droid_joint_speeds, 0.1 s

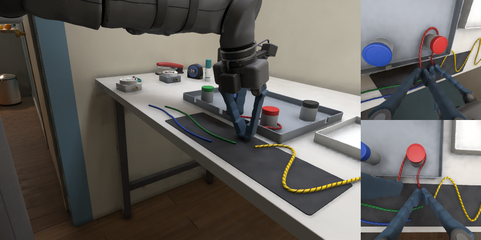R joints 68 -6 -66 36 81 -85 6, 709 49 820, 21 16 -96, 82 -56 8, 0. L joints 59 18 -47 57 101 -100 87, 682 108 849, 6 -43 -90, 50 -77 40, 1. Camera 657 -457 1042, -17 91 -38, 98 20 2

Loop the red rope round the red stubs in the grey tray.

[0.03, -0.03, 0.10, -0.22, 0.06, 0.15, -0.98, 1.00, 0.00, 0.01, -0.06, 0.13, -0.15, 0.06, 0.30, 1.00]
